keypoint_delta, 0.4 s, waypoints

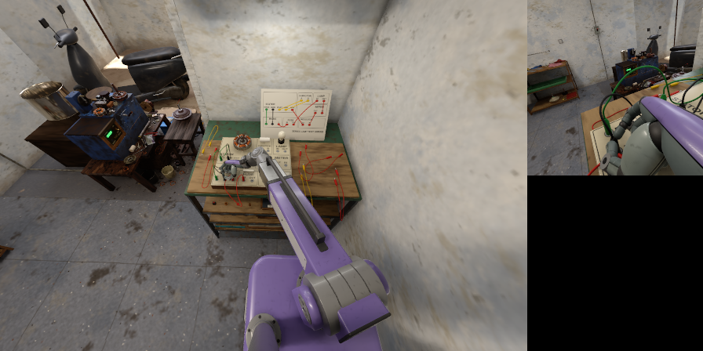R -204 741 511, -50 67 -55, -74 0 67, 0, tips 20 36 106, 20 55 103, 7 32 69, -8 29 65, -17 31 57. Base. Head 2 55. Camera 1666, 0 82 58, 100 0 0

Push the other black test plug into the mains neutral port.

R500508500500500500500500500t500520486i504484487m500500501r500499500l501500501
